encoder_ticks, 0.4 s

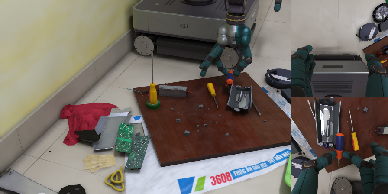R joints 58 100 -4 71 33 -13 79, 308 -504 123, 1 -5 -100, -98 -19 -1, 19, tips 0 -26 231, 37 127 231, 0 22 234, -37 136 228. L joints -8 96 0 96 67 -22 33, 449 -46 338, 0 0 -100, 0 -100 0, 202, tips 0 120 232, 37 -117 234, 0 -117 234, -37 -117 234. Torso joints 22. Camera 572 -2116 963, -34 78 -52, 92 38 -3
2713,3181,1997,2860,2422,1901,2942,19,0,-26,231,37,127,231,0,22,234,-37,136,228,1954,3136,2053,3144,2811,1797,2425,202,0,120,232,37,-117,234,0,-117,234,-37,-117,234,22

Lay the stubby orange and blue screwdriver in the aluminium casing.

2591,3219,1794,2694,2590,2139,3014,4,0,-15,227,37,125,232,0,4,227,-37,142,224,1955,3135,2053,3145,2810,1796,2427,202,0,120,232,37,-117,234,0,-117,234,-37,-117,234,22
